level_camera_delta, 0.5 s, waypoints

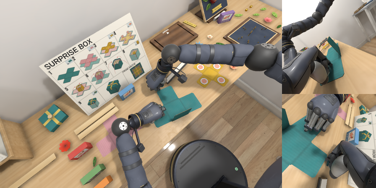R 52 633 314, 23 96 12, -84 26 -47, 0, tips 21 44 80, 17 48 125, 6 44 75, -10 40 66, -22 39 60. L 61 644 178, 44 86 25, -76 51 -42, 0, tips 21 -45 81, 17 -51 125, 6 -43 75, -10 -40 66, -23 -39 60. Base. Camera 653, -6 91 41, 100 6 0

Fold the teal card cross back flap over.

R506466485499500500500t500500500i499501500m500500500r500500500l500500500 L500508501499500501500t500500500i499496500m500500500r500500500l500501500 B500500500
